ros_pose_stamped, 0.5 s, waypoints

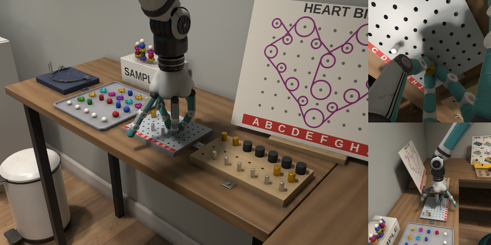R 625 34 841, 0 0 -100, -4 -100 0, 11, tips 0 -12 147, 102 -33 138, 9 11 147, -8 11 147, -103 -33 138. Base. Camera 53 -538 1280, 64 60 -47, 68 -73 -1
pose: {position: {x: 0.6253, y: 0.0336, z: 0.8414}, orientation: {x: 1.000, y: -0.020, z: 0.000, w: 0.001}}
gripper: {position: 0.0108}
thumb: {thumb_x: 0.0000, thumb_y: -0.0125, thumb_z: 0.1469}
index: {index_x: 0.1017, index_y: -0.0331, index_z: 0.1379}
middle: {middle_x: 0.0087, middle_y: 0.0111, middle_z: 0.1468}
ring: {ring_x: -0.0078, ring_y: 0.0112, ring_z: 0.1469}
little: {little_x: -0.1029, little_y: -0.0332, little_z: 0.1376}
base: {forward: 0.0000, left: 0.0000, turn_left: 0.000}

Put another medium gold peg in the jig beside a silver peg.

pose: {position: {x: 0.6257, y: 0.0332, z: 0.8359}, orientation: {x: 1.000, y: -0.020, z: 0.000, w: 0.001}}
gripper: {position: 0.0077}
thumb: {thumb_x: 0.0000, thumb_y: -0.0120, thumb_z: 0.1464}
index: {index_x: 0.1016, index_y: -0.0334, index_z: 0.1373}
middle: {middle_x: 0.0082, middle_y: 0.0096, middle_z: 0.1463}
ring: {ring_x: -0.0068, ring_y: 0.0108, ring_z: 0.1464}
little: {little_x: -0.1023, little_y: -0.0337, little_z: 0.1380}
base: {forward: -0.0001, left: 0.0000, turn_left: 0.000}
